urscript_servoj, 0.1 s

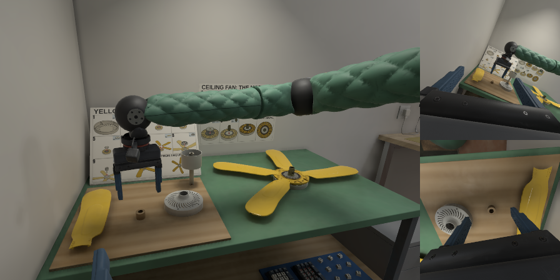R joints 73 25 -86 92 75 -87 88, 789 22 104, 0 0 -100, 35 94 0, 88. L joints -23 -4 21 144 -109 47 -40, 508 285 213, 91 -41 8, -42 -89 20, 110. Torso joints 757. Base. Camera 277 292 416, 66 -69 -29, -72 -69 3
servoj([1.2804, 0.4292, -1.4960, 1.6055, 1.3056, -1.5261, 1.5310]) # right
rq_move(52) # right
servoj([-0.4057, -0.0612, 0.3628, 2.5139, -1.9107, 0.8268, -0.7038]) # left
rq_move(0) # left
set_torso([0.757])
set_base([0.000, 0.000, 0.0000])

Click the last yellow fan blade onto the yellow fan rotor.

servoj([1.2814, 0.3291, -1.4942, 1.5165, 1.2921, -1.5269, 1.6246]) # right
servoj([-0.4056, -0.0610, 0.3626, 2.5151, -1.9113, 0.8275, -0.7027]) # left
set_base([0.000, 0.000, -0.0002])
